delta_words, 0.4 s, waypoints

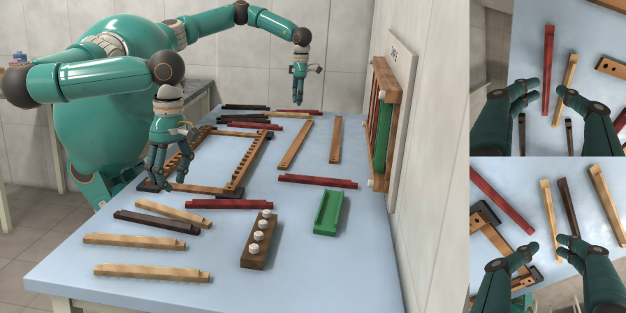R -128 380 863, 1 100 0, -63 1 -77, 26, tips 0 -22 145, 12 21 147, -12 21 147. L 249 399 1681, 0 100 0, -3 0 -100, 25, tips 0 22 145, 12 -20 147, -12 -20 147. Base. Camera 458, 0 35 94, 100 -1 0

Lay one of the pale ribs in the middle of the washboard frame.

R left 2 down 15 near 17 ccw 8 open 1t500500500i500500500m500500500 L right 0 cw 1 open 1t500501500i500499500m500499500
